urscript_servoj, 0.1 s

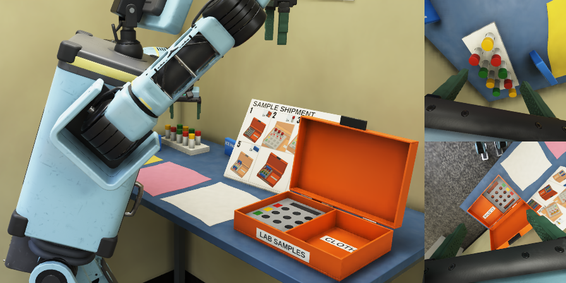R joints 153 9 -89 62 -53 115 -118, 429 -45 534, 0 0 -100, 0 100 0, 110. L joints 70 106 -65 89 86 -72 71, 286 743 151, 3 26 -97, -99 12 0, 96. Torso joints 466. Base. Camera 93 -1263 636, 15 95 -28, 99 -15 2
servoj([2.6623, 0.1557, -1.5521, 1.0872, -0.9204, 2.0069, -2.0519]) # right
rq_move(0) # right
servoj([1.2194, 1.8486, -1.1409, 1.5528, 1.5000, -1.2562, 1.2386]) # left
rq_move(32) # left
set_torso([0.466])
set_base([0.000, 0.000, 0.0000])

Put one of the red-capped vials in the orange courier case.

servoj([1.2109, 1.8412, -1.1603, 1.5467, 1.4985, -1.2286, 1.2424]) # left
rq_move(125) # left
set_base([0.000, 0.000, -0.0002])
